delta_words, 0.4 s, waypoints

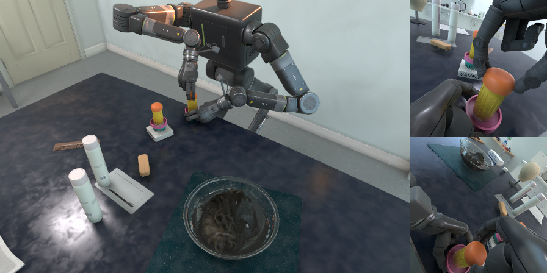R -50 646 1027, 0 100 -1, -13 -1 -99, 36, tips 7 21 124, 24 71 125, 6 73 125, -10 43 56, -22 42 51. L -51 745 1025, -62 61 49, 64 3 77, 48, tips 12 -16 124, 25 -81 125, 7 -77 125, -9 -41 57, -21 -40 52. Base. Camera 765, 0 65 76, 100 -1 0

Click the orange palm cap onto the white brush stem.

R left 2 down 3 away 1 cw 5 close 15t520545480i497478493m499476490r500500500l501499501 L up 2 ccw 1 close 15t510457485i497527494m499523492r500500500l500500500 B500500500
